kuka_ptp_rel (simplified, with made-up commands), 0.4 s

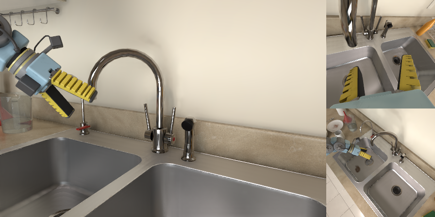R joints -9 -1 -6 33 -43 -30 -7, 604 -95 365, 57 -48 -67, -21 -87 44, 92. Torso joints 580. Camera 218 -515 475, 86 46 -20, 48 -88 2

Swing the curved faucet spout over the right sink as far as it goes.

PTP_REL {A1 -6.44, A2 0.44, A3 -4.52, A4 -0.09, A5 -9.68, A6 2.54, A7 14.98}
